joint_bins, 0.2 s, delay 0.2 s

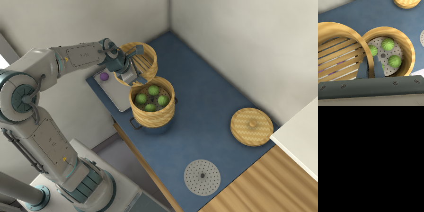R joints -90 9 -72 125 -25 37 71, 476 79 264, 40 -27 -88, -55 -84 0, 11. Torso joints 540. Camera 67 -350 1042, 38 34 -86, 59 -81 -5

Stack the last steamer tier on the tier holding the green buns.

128 121 131 130 121 131 134 0 128
